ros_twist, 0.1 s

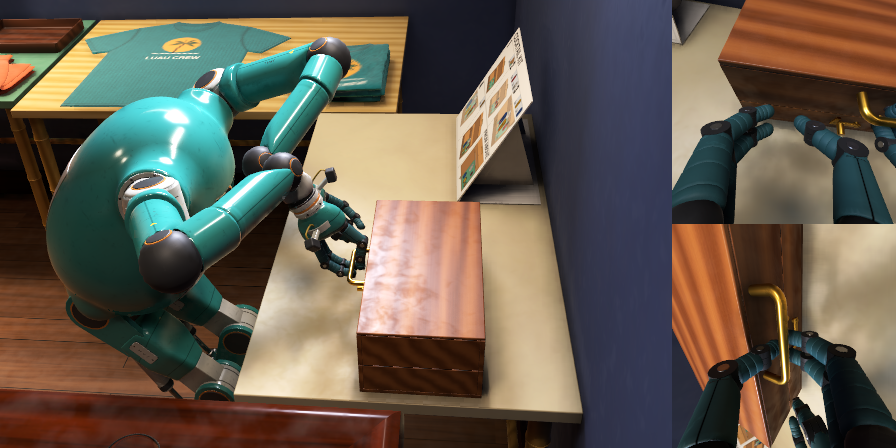R 467 -236 916, 51 0 -86, -86 0 -51, 1, tips 0 -10 144, 12 8 145, -12 7 146. L 450 -114 905, 74 1 -67, 7 -100 6, 22, tips 0 20 146, 12 -19 147, -12 -19 147. Base. Camera 640 -1384 1825, -14 81 -57, 99 13 -6

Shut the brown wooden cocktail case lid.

right_twist: {linear: {x: 0.000, y: 0.000, z: 0.000}, angular: {x: 0.00, y: 0.00, z: 0.00}}
right_gripper: {position: 0.020}
right_thumb: {thumb_x: 0.000, thumb_y: 0.021, thumb_z: 0.001}
right_index: {index_x: 0.000, index_y: 0.012, index_z: 0.000}
right_middle: {middle_x: 0.000, middle_y: 0.000, middle_z: 0.000}
left_twist: {linear: {x: 0.000, y: 0.000, z: 0.000}, angular: {x: 0.00, y: 0.00, z: 0.00}}
left_gripper: {position: 0.022}
left_thumb: {thumb_x: 0.000, thumb_y: 0.000, thumb_z: 0.000}
left_index: {index_x: 0.000, index_y: 0.000, index_z: 0.000}
left_middle: {middle_x: 0.000, middle_y: 0.000, middle_z: 0.000}
cmd_vel: {linear: {x: 0.000, y: 0.000}, angular: {z: 0.00}}
